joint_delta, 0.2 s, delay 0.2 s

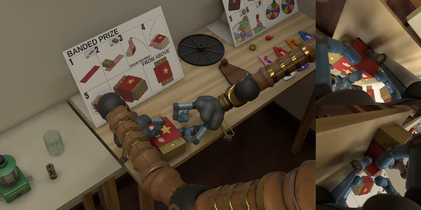R joints 54 54 -127 86 1 -4 63, 675 -63 27, 51 64 -57, 51 31 80, 15, tips 0 0 179, 34 0 132, 0 35 132, -35 0 132. L joints 17 34 -45 61 45 -85 -87, 716 61 34, -10 -34 -93, 27 89 -36, 17, tips 0 2 180, 34 0 132, 0 -35 132, -34 0 132. Torso joints 576. Camera 136 650 1157, 44 -50 -74, -76 -65 -2

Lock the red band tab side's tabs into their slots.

R499499501499500500500502t500498500i499500500m500499500r500500500 L488501495490492509505495t500495497i500500500m500500501r500500500
